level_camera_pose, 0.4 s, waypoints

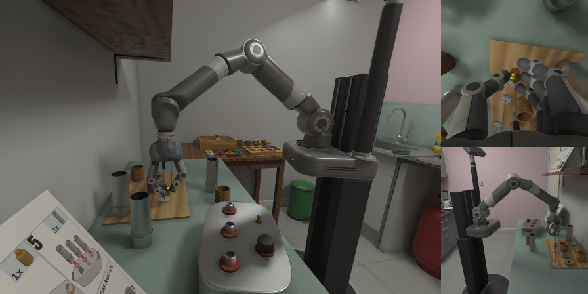R -180 322 679, 0 100 0, -95 0 -30, 20, tips 0 -21 176, 30 14 177, 0 22 179, -30 15 177. Base. Camera 419, 1 24 97, 100 -4 0
R455580420500600500405500470020t500500500i500500500m500500500r500500500 B500500500

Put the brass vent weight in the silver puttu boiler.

R462579419500600500405500470005t500506497m500491497r500499500
